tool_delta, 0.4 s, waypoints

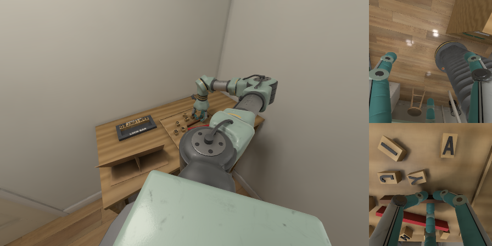R 103 533 614, 0 100 0, 100 0 6, 14, tips 0 -15 146, 13 7 146, -14 8 146. L -429 322 -129, 0 100 0, 27 0 96, 142, tips 0 82 147, 71 -41 147, -71 -41 147. Base. Head -74 43. Camera 1411, 0 68 73, 100 0 0

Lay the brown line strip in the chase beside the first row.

R500500493500500500486t500503498i496499498m506496497 L500500500500500500500 B500500500
